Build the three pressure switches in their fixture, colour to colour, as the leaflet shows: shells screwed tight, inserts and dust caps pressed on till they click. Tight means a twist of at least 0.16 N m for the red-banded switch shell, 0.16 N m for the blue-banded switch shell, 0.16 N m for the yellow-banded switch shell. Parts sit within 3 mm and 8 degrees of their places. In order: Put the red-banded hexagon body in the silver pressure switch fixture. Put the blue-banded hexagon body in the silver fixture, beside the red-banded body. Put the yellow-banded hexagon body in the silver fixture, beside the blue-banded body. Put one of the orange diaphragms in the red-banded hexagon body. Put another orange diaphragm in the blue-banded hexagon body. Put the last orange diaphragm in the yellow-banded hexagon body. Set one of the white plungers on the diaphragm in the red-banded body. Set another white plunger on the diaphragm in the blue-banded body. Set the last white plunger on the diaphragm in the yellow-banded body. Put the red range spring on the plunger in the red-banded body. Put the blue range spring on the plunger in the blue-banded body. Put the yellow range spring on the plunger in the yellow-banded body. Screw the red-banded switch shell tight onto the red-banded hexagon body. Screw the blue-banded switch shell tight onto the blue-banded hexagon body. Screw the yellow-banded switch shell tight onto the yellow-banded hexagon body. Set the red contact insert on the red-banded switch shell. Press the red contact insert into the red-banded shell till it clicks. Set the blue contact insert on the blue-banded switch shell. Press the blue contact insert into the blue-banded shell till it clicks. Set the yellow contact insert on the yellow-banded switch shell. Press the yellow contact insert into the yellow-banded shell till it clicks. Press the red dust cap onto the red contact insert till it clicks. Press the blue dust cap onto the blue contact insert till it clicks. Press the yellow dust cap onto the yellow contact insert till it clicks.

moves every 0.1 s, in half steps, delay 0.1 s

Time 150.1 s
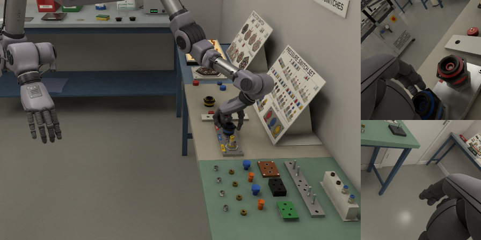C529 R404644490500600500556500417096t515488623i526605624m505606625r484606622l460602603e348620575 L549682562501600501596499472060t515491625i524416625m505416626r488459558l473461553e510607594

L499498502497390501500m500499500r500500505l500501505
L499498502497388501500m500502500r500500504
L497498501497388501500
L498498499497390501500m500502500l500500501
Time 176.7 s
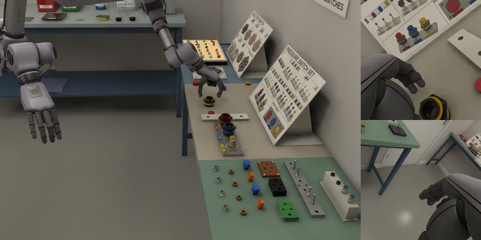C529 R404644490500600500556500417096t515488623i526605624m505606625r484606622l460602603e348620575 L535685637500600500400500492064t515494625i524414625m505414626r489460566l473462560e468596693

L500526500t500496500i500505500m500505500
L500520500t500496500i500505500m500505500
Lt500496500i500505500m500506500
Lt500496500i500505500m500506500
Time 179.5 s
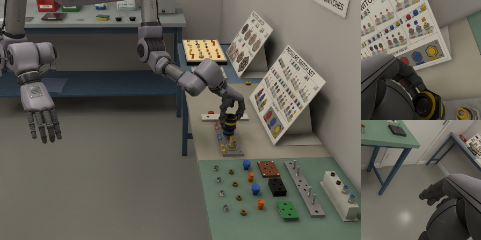C529 R404644490500600500556500417096t515488623i526605624m505606625r484606622l460602603e349620575 L549668551500600501414500449045t515485624i523425625m505426626r488458556l472461551e473621602

L506534464498492499500
L502524488
hold
L500500500
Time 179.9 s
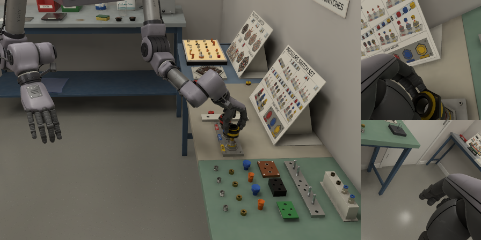C529 R404644490500600500556500417096t515488623i526605624m505606625r484606622l460602603e349620575 L550674543500600500417500444045t515485624i523425625m505426626r488458556l472461551e477617593

hold
L500502500
L500510500
L500518500
L500522500
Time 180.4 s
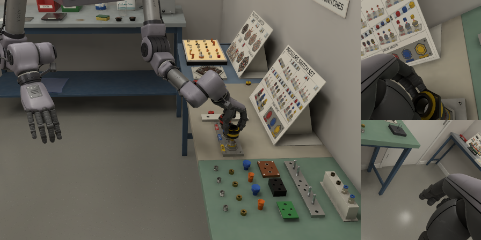C529 R404644490500600500556500417096t515488623i526605624m505606625r484606622l460602603e348620575 L550675543500600500417500445045t515485624i523425625m505426626r488458556l472461551e477617593

L502522501
L502520501
L500516500
L500512500
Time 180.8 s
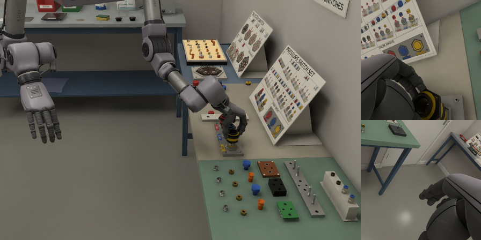C529 R404644490500600500556500417096t515488623i526605624m505606625r484606622l460602603e348620575 L550680544500600500417500445045t515485624i523425625m505426626r488458556l472461551e478617592

L500510500
L500506500
hold
hold
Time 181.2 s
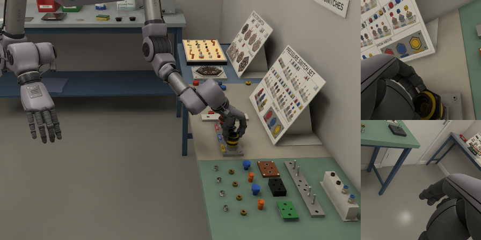C529 R404644490500600500556500417096t515488623i526605624m505606625r484606622l460602603e348620575 L550682543500600500417500445045t515485624i523425625m505426626r488458556l472461551e479617592

L500502500500542500500
L503502499500584500500
L499502502500602500500
L501502498498604499500
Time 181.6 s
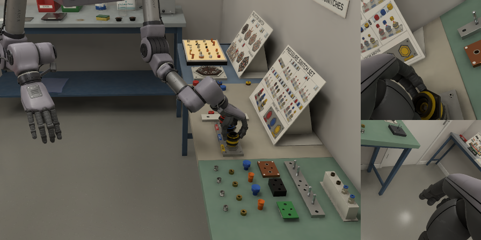C529 R404644490500600500556500417096t515488623i526605624m505606625r484606622l460602603e348620575 L550682543499600500404500471045t515485624i523425625m505426626r488458556l472461551e475620599

L500502500498604499500
L498502499498604499500
L498502499498604499500
L498502499498602499500
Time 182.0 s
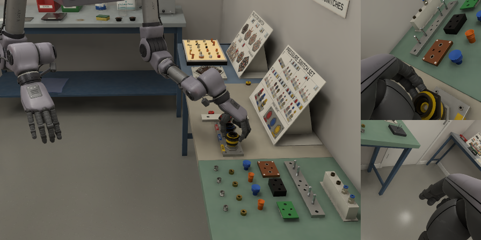C529 R404644490500600500556500417096t515488623i526605624m505606625r484606622l460602603e348620575 L550682543500600500411499547045t515485624i523425625m505426626r488458556l472461551e475624614

L498502499500604500500
L498502499500606500500
L497502501499606502500
L497502501499606504500
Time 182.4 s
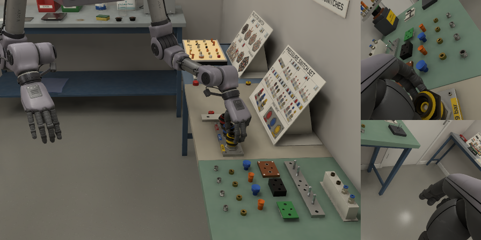C529 R404644490500600500556500417096t515488623i526605624m505606625r484606622l460602603e348620575 L550682543501600501459499591045t515485624i523425625m505426626r488458556l472461551e487623622

L497502501499606502500
L497502503499604502500
L497502503499606502500
L499502504501602503500
